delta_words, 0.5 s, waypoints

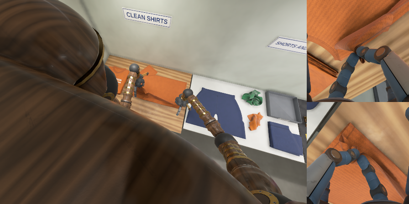R 281 1045 344, 0 100 0, -96 0 28, 0, tips 0 -9 179, 116 0 177, 0 11 179, -116 0 177. L -150 957 517, 0 100 -1, 96 0 -28, 0, tips 0 10 179, 129 0 171, 0 -10 181, -116 0 177. Base. Head 38 70. Camera 1937, 0 94 33, 100 0 0

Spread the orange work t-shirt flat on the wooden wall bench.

R right 4 down 5 away 9 tipaway 0t500524483i500500500m500466474r500500500 L right 6 down 11 away 20 tipaway 0t500476484i501500499m500537471r500500500
